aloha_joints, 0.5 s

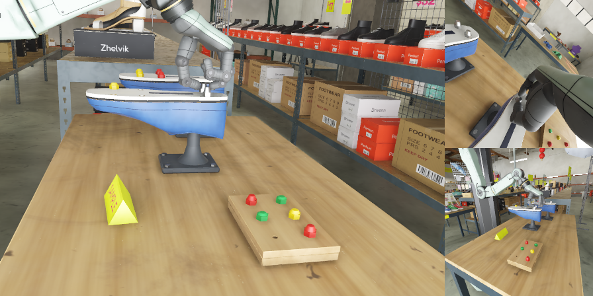R joints -74 9 106 1 -79 -2, 212 533 162, 0 0 -100, 24 97 0, 8, tips 23 37 129, 24 76 131, 8 52 89, -13 48 79. Torso joints 721. Base. Camera 932 64 297, -77 56 -29, 57 82 6
[-1.285, 0.160, 1.854, 0.022, -1.371, -0.043, 0.07, 0.023, 0.037, 0.129, 0.024, 0.076, 0.131, 0.008, 0.052, 0.089, -0.013, 0.048, 0.079, 0.721, 0.000, 0.000, 0.000]

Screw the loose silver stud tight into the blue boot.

[-1.285, 0.152, 1.852, 0.019, -1.359, -0.026, 0.01, 0.023, 0.041, 0.128, 0.024, 0.072, 0.130, 0.008, 0.052, 0.089, -0.013, 0.048, 0.079, 0.721, 0.000, 0.000, 0.000]
